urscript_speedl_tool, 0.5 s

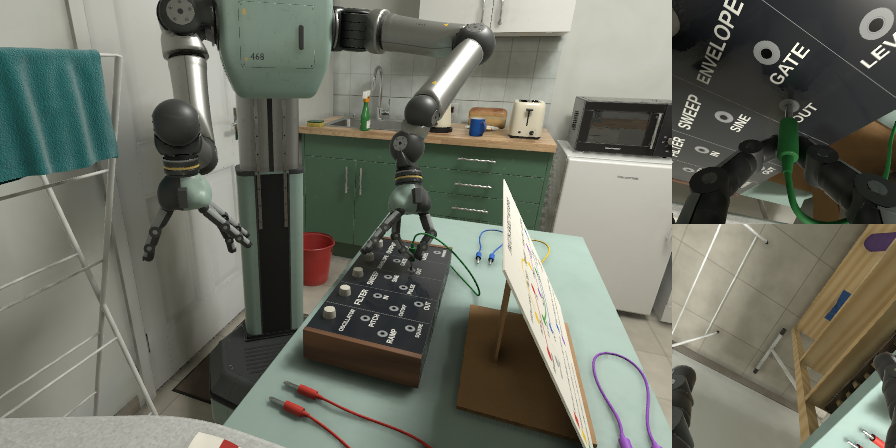R -268 330 703, -1 100 0, 96 1 29, 126, tips 0 -76 145, 23 103 129, 0 74 147, -23 103 129. L 170 378 802, 5 89 -46, 99 3 15, 1, tips 0 13 145, 23 -101 131, 0 -5 147, -23 -102 130. Base. Camera 1281, 1 36 93, 100 -1 0

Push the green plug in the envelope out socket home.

speedl(in_tool([-0.001, 0.000, 0.000, 0.00, 0.00, 0.00]), a=5) # right
rq_move(0) # right
set_thumb([0.000, 0.000, 0.000]) # right
set_index([0.000, 0.000, 0.000]) # right
set_middle([0.000, 0.000, 0.000]) # right
set_ring([0.000, 0.000, 0.000]) # right
speedl(in_tool([0.011, 0.001, 0.020, 0.00, 0.00, 0.00]), a=5) # left
rq_move(255) # left
set_thumb([0.000, -0.036, -0.026]) # left
set_index([0.000, 0.022, 0.017]) # left
set_middle([0.000, 0.047, -0.046]) # left
set_ring([0.000, 0.020, 0.016]) # left
set_base([0.000, 0.000, 0.000])
